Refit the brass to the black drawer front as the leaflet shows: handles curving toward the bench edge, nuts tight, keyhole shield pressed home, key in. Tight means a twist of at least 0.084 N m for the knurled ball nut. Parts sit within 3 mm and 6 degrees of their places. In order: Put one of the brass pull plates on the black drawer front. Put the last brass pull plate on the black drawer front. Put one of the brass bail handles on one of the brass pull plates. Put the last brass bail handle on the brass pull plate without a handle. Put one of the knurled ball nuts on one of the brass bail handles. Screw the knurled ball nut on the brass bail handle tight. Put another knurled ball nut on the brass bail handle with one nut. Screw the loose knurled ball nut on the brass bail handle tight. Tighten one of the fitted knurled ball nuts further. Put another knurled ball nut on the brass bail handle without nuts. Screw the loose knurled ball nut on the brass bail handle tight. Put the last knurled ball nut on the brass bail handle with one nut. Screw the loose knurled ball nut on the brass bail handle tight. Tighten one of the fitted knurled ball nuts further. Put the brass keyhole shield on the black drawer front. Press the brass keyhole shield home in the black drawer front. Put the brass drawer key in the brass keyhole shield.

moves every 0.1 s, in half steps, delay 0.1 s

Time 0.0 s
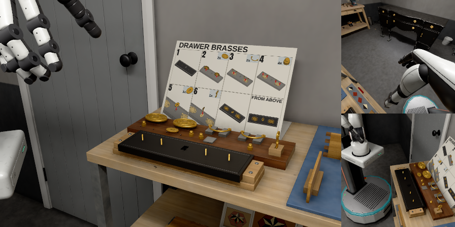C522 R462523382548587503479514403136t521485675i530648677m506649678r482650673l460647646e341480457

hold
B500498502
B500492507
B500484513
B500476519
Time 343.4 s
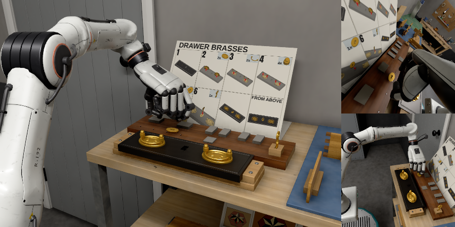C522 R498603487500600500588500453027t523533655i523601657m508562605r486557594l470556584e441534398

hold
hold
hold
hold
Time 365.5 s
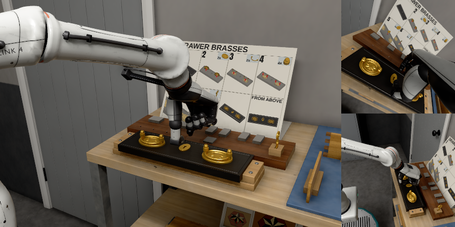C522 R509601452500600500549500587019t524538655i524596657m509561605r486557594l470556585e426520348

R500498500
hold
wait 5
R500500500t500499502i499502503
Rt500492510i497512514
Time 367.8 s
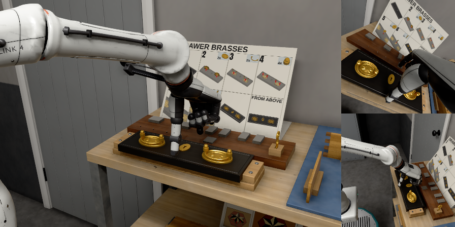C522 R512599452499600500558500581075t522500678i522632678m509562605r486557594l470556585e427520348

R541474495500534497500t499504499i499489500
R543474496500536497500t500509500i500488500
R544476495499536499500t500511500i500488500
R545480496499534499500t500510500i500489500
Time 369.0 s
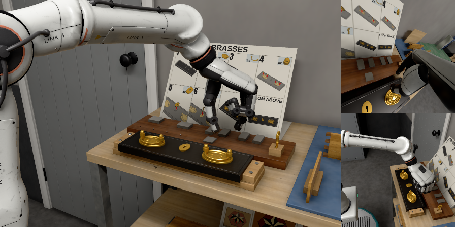C522 R540590449500600501599500514020t522535677i522592678m509561605r486557594l470556585e440521362

R541500495499534499500t500502499i500495499m500500499r500500499l500500499
R541500495497534500500t500501500i500499500m500501500r499500500l500499500
R541500495497536500500t500502499i500499499l501500500
R540500496499536499500t500507499i500496499m500500499r500500499l500500499
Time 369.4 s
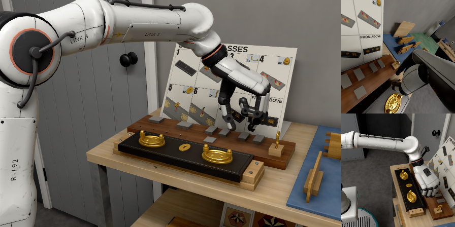C522 R549590448500600501599501487015t522540677i522589678m509562605r486557594l470555584e447524370

R540500496499536499500t500510498i501491498m500499495r500500496l501500496
R540500496499534499500t500510498i501491498r500500496l501501496
R541500495499534499500t500497501i499506501m499500503r500500502l500500502
R540500493499534501500m499500503r500500503l500500503
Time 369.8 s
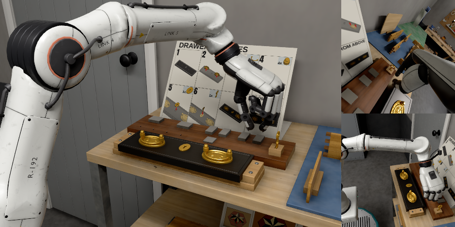C522 R558590448500600501592500461002t522549675i523582676m509561602r486557591l470556582e456529379

R538500495499534501500m500500503r500500503
R534500496500530500500m500500501l500500501
R524498497499522499500
R514498498499514499500
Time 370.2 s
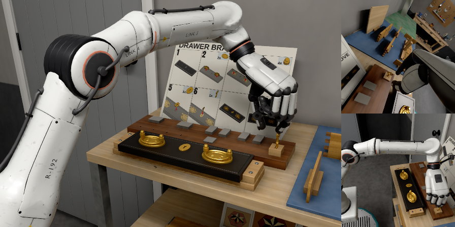C522 R565590447500600501581500441012t522543676i522590678m509562605r486557594l469555584e464536387

Rl501500500
R501500499
hold
hold
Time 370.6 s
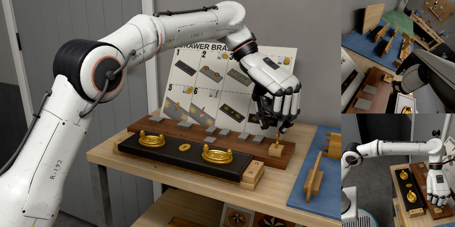C522 R566590447500600500579500439012t522542677i522590678m509562606r486557594l470555584e466537389

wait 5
R497496497
hold
R499496499
hold
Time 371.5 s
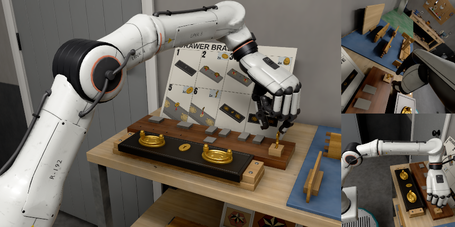C522 R566590447501600500580500439012t522542677i522590678m509562606r486557594l470555584e465537388

hold
R508506503
R517512509
R518522511
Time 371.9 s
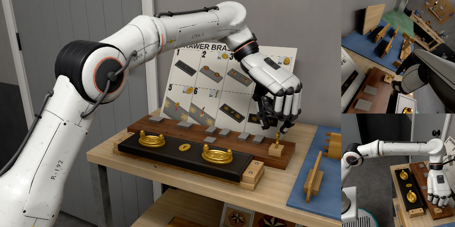C522 R568592448500600500580500439012t522542677i522590678m509562606r486557594l470555584e467539390

R514524509
R506524503
R500520500500500500500
R499512499
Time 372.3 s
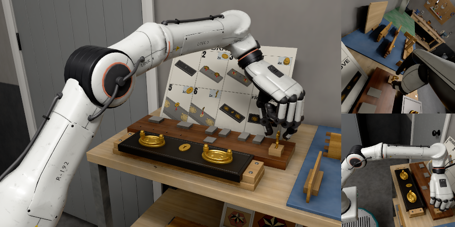C522 R570597449500600500580500439012t522542677i522590678m509562606r486557594l470555584e469540391

hold
hold
hold
Rt500503500i500498500
Rt500505500i500496500
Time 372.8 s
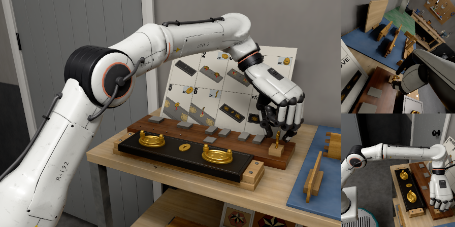C522 R570598449500600500580500439011t522543677i522590678m509562606r486557594l470555584e469540391

hold
Rt500504500i501496500
Rt500504500i501496500
Rt499504500i500496500
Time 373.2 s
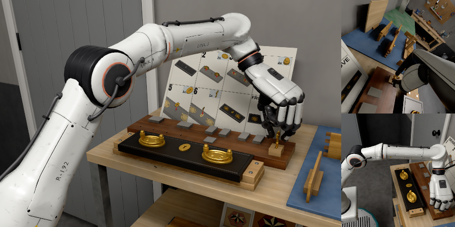C522 R570598449500600500580500439003t522549677i523584678m509562605r486557594l470555584e469540391

Rt500504500i500496500
Rt500504500i500496500
Rt500504500i500496500
Rt500504500i501495500
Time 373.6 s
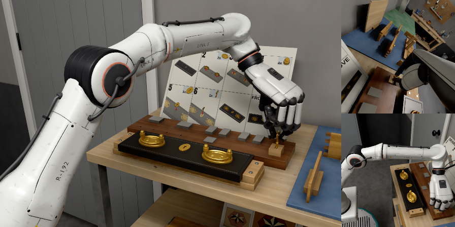C522 R570598449500600500580500439000t522554677i523579678m509562605r486557594l470555584e469540391

Rt500504500i501495500
Rt500504500i501495500
Rt500502499i500497499m500500499
Rt500506497i500494497m500500496r500501497l500501497
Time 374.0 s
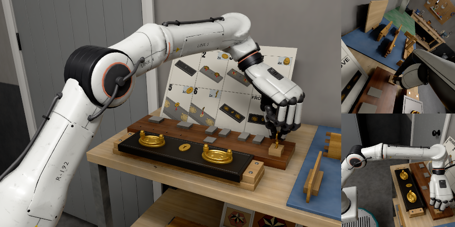C522 R570597449500600500580500439000t522556677i523576679m509562605r486557594l470555584e469540391

Ri501495497m500499495r500500496l501500496
Rt501507498i501494498m500500495r500500496l501501496
Rm500500495r500500496l501501496
Rm500500496r500500496
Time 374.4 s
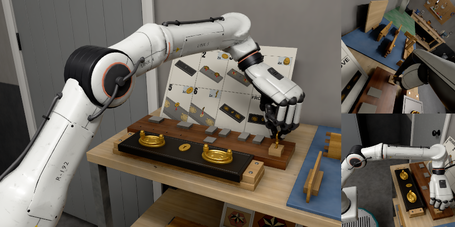C522 R570597449500600500580500439000t521558676i523575678m509562599r486557589l470557579e469540391

Rm500500496r500501496l500501497
R499500499t501506498i501494498m500501496r500501497l500501497
R499490499t501507498m500501496r500501496l500501497
R499478499
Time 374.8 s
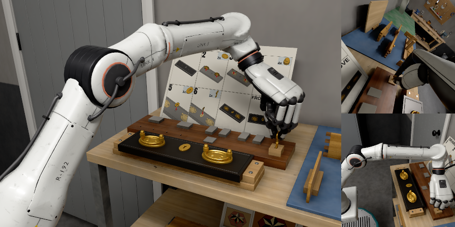C522 R570597449500600500580500439000t521558676i523575678m509562593r486558584l470558575e469540391

R499466499m500501497r499501497l500501497
R496462498
R485458498m500501497r499502498
R467458500
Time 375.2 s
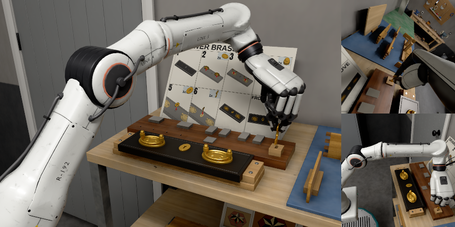C522 R569589449500600500579500439000t521558676i524574678m509564590r486559581l469559573e469540391

R439472502
R414488504497502500500i501494498r500502499
R401496504496502501500
R399500506
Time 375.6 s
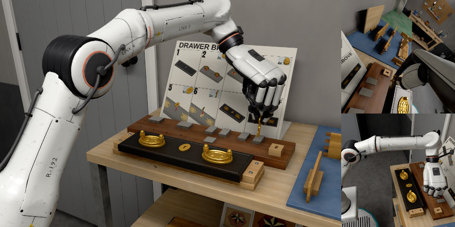C522 R552586450501600499579499439000t521558676i524574678m509564589r486561580l469559572e458533387

R401500504497500503500
R398498504497500503500
R402498503494500503500
R409500502
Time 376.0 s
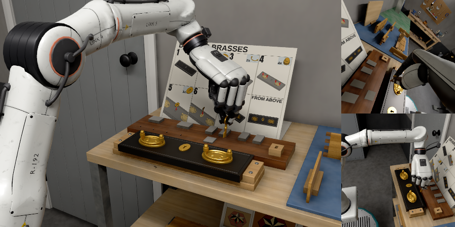C522 R531586451501600497579498439000t521558676i524574678m509564589r486561580l469559572e448527381

R423506503
R441512500
R458518498
R469516499
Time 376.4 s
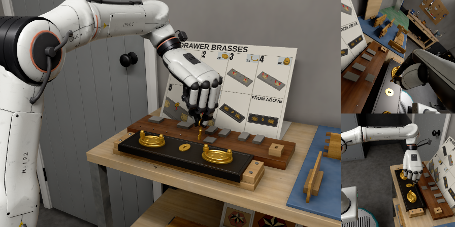C522 R517588451500600496579498439000t521558676i524574678m509564589r486561580l469559572e442525378

R483510499
hold
R500500497t502507498
hold
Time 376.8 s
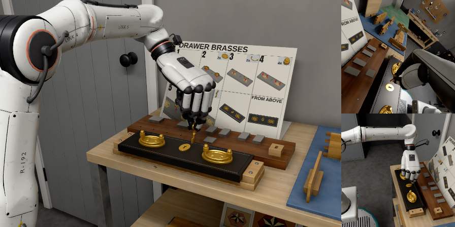C522 R515590452499600496579498439000t521558676i524574678m509564589r486561580l469559572e442525377

hold
hold
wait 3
R487498501
R476500503500498497500
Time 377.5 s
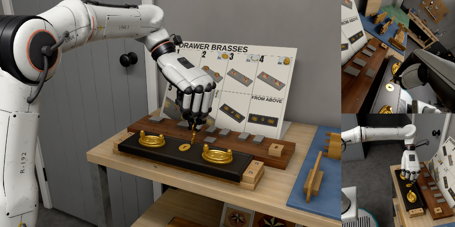C522 R515590452499600496579498439000t522558676i524574678m509564589r486561580l469559572e442525377

R470502506500498494500
R473504503500498494500
R482508501
R492510500
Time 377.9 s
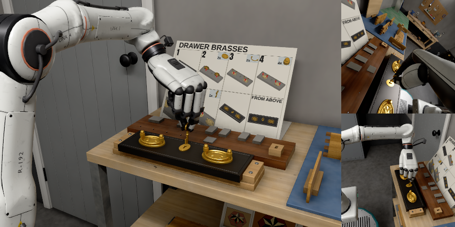C522 R509591453503600496580495440000t522558676i524574678m509564589r486561580l469559572e439524376

hold
R499502499
hold
hold
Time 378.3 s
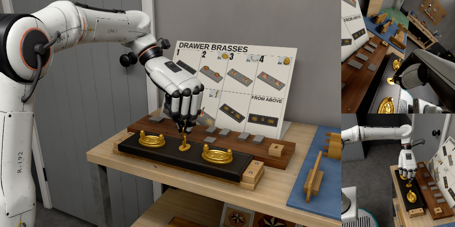C522 R508593453503600496580496440000t522558676i524574678m509564589r486561580l469559572e439524376

hold
R500502497
R500506497
R501508499
R500498497
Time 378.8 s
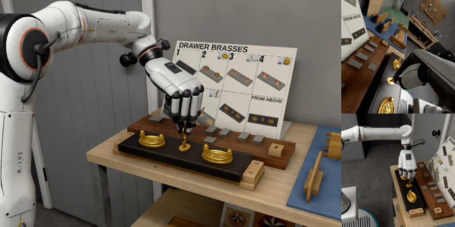C522 R508593453503600496580496440000t522558676i524574678m509564589r486561580l469559572e439524376

hold
hold
hold
hold
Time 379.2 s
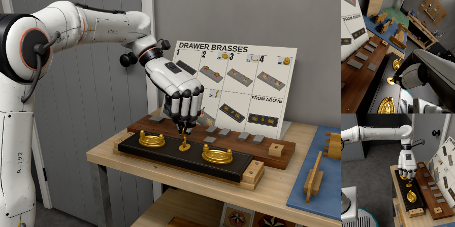C522 R508593453502600496580496440000t522558676i524574678m509564589r486561580l469559572e439524376

hold
R500498500
R501500499
R501500499
R500500500
R499500501
R497500500
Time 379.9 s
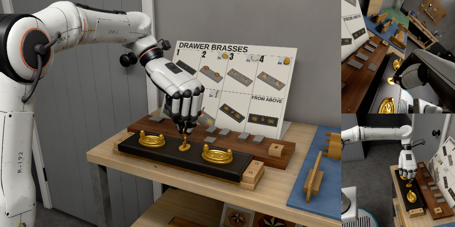C522 R509593453502600496580496440000t522558676i524574678m509564589r486561580l469559572e439524376

R496500498
R496500496
R497500494t503507498
R500500494
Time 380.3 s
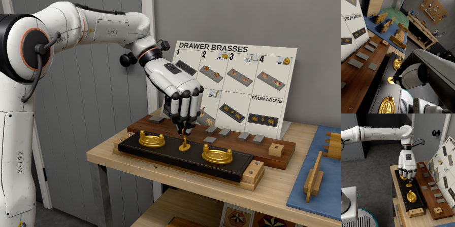C522 R508594453503600496580496440000t522558676i524575678m509564589r486561580l469559572e439524376

R503500494
R503500494
R503500497
R503500500
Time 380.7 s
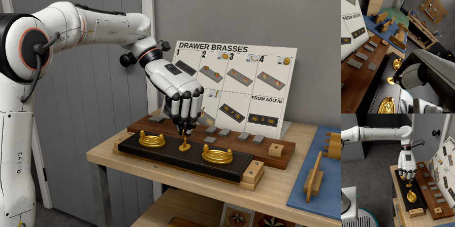C522 R508594452502600496580496440000t523558676i524574678m509564589r486561580l469559572e439524375

R503500500
R501500501
R499500501
R497502500
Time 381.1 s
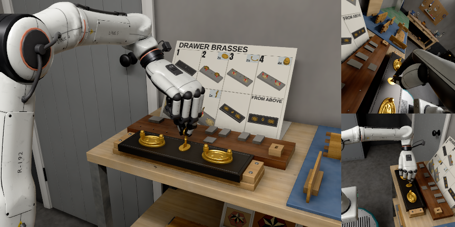C522 R509594453502600496580496440000t523558676i524574678m509564589r486561580l469559572e440524376

hold
R497500497
hold
hold
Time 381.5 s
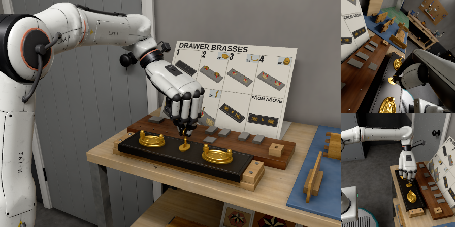C522 R508595453503600496580496440000t523558676i524574678m509564589r486561580l469559572e439524376

hold
R500502497
R500506497
R500508497
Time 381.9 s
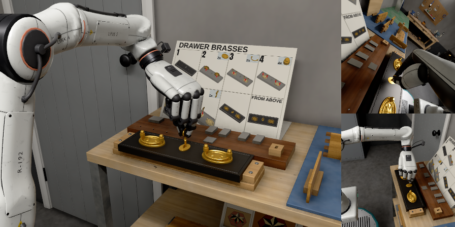C522 R508596453503600496580496440000t523558676i524574678m509564589r486561580l469559572e439524376

R500508497500500497500
R501508499
R500506497
R500504497t501506498
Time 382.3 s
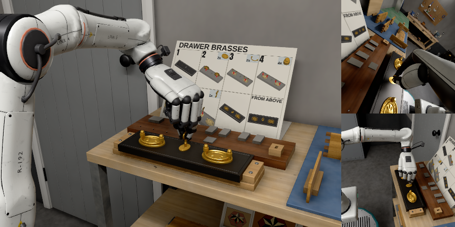C522 R509598453504600496580495440000t523558676i524574678m509564589r486561580l469559572e439524376

R500502497
R500502500
R499502499
R499502499
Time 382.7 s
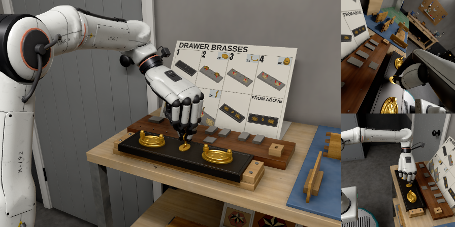C522 R509598453504600496580495440000t522558676i524574678m509564589r486561580l469559572e439524376

hold
R500498497
hold
hold
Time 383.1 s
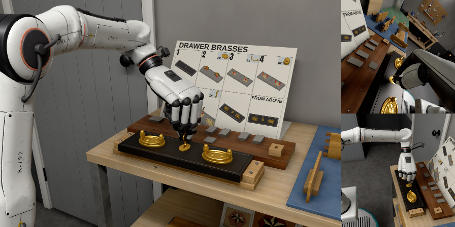C522 R509598453504600496580495440000t522558676i524574678m509564589r486561580l469559572e439524376

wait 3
Rt501505499i501495499
Rt500502500i500498500
Rt500499500i500501500
hold
Rt500498499i500502499
